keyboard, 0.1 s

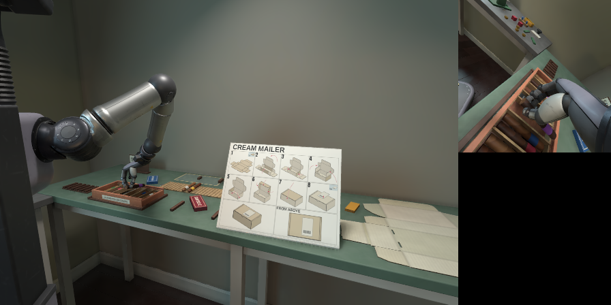R -419 336 949, -7 98 -18, -93 -1 36, 11, tips 12 27 104, 20 51 105, 5 50 105, -9 36 49. Base. Camera 411, 0 20 98, 100 -1 0

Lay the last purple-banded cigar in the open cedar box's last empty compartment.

> f7 x11
